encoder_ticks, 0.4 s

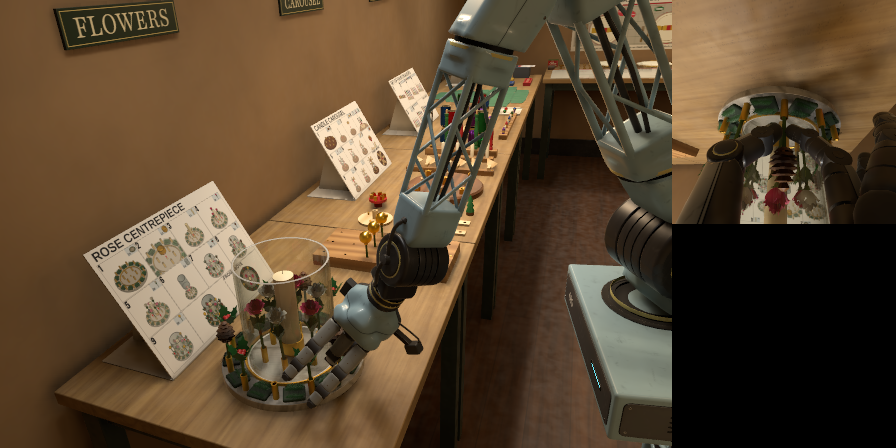R joints -21 21 -3 141 -110 22 59, 582 61 83, 50 -23 -84, 41 91 0, 2, tips 0 -14 176, 30 116 164, 0 12 179, -30 116 164. Torso joints 452. Camera 377 817 692, 23 -88 -41, -97 -22 -7
1814,2292,2015,3652,792,2299,2725,2,0,-14,176,30,116,164,0,12,179,-30,116,164,452

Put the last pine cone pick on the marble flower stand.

1823,2305,2025,3652,762,2306,2756,1,0,-13,176,30,116,164,0,8,177,-30,116,164,452
